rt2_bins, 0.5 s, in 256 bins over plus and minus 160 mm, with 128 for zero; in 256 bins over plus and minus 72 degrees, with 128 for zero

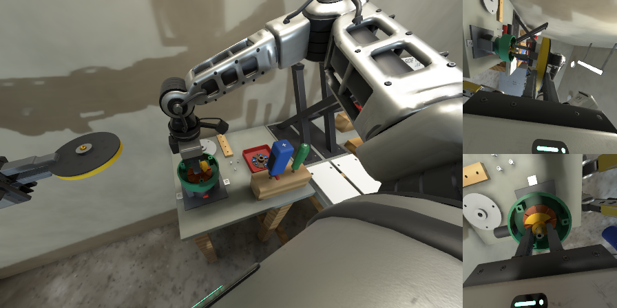R 402 -89 144, 0 0 -100, -98 20 0, 27. L 452 170 260, -8 -100 0, 0 0 100, 13. Base. Head -30 48. Camera 109 -39 501, 58 -33 -74, -50 -87 0

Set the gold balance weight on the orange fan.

0 128 128 122 128 128 128 254 128 128 128 128 128 128 255 128 128 128 128 128
